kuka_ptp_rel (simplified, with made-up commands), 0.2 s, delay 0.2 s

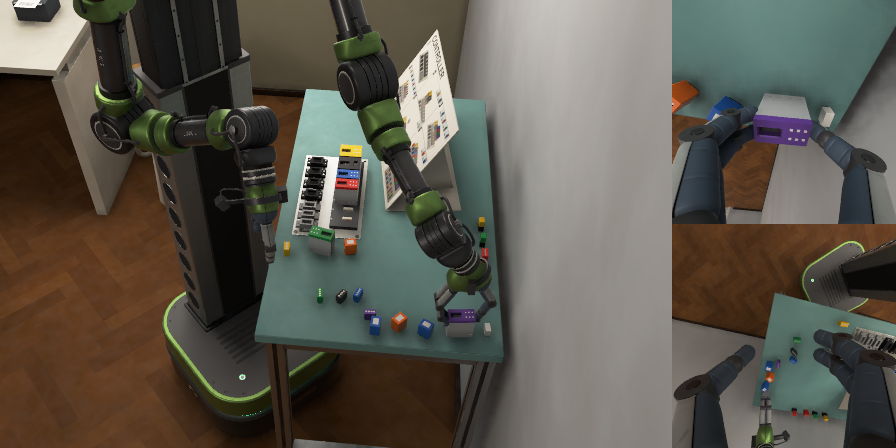R joints -22 -14 131 -28 -87 -139, 393 -151 271, 0 0 -100, -91 43 0, 64, tips 0 -41 145, 12 40 146, -12 40 146. L joints -11 30 38 -43 -49 -90, 665 151 56, 12 -10 -99, 62 78 0, 49, tips 0 32 144, 12 -35 147, -12 -35 147. Torso joints 827. Base. Camera 1193 -630 1303, -53 43 -73, 63 78 1

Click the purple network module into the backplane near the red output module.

R: GRIP(63.6)
L: PTP_REL {A1 -0.04, A2 -2.26, A3 5.38, A4 1.68, A5 -2.33, A6 -2.65}
L: GRIP(34.7)
